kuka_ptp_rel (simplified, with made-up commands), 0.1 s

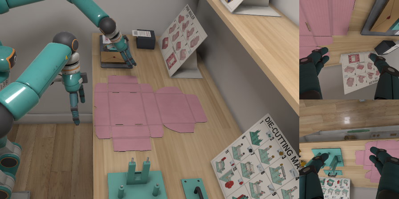R joints 85 74 -50 117 92 -104 -26, 432 -257 1057, 14 -10 -99, 3 99 -10, 103, tips 0 -61 146, 12 59 147, -12 59 147. L joints 106 51 -100 81 67 -70 -23, 661 248 971, 50 33 -80, -18 94 28, 103, tips 0 61 146, 12 -59 147, -12 -59 147. Torso joints 471. Base. Camera 470 -1025 1723, 20 76 -62, 98 -15 13

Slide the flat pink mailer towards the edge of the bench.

R: PTP_REL {A1 0.25, A2 -2.74, A3 -1.76, A4 -2.78, A5 -4.56, A6 0.62, A7 -0.49}
R: GRIP(87.5)
R: SET_thumb({thumb_x 0.0, thumb_y 1.9, thumb_z -0.2})
R: SET_index({index_x 0.0, index_y -3.3, index_z -0.2})
R: SET_middle({middle_x 0.0, middle_y -3.3, middle_z -0.2})
L: PTP_REL {A1 -0.50, A2 -0.59, A3 -0.10, A4 -0.93, A5 -0.58, A6 0.55, A7 0.23}
L: GRIP(88.3)
L: SET_thumb({thumb_x 0.0, thumb_y -1.4, thumb_z 0.1})
L: SET_index({index_x 0.0, index_y 2.9, index_z 0.0})
L: SET_middle({middle_x 0.0, middle_y 2.9, middle_z 0.0})
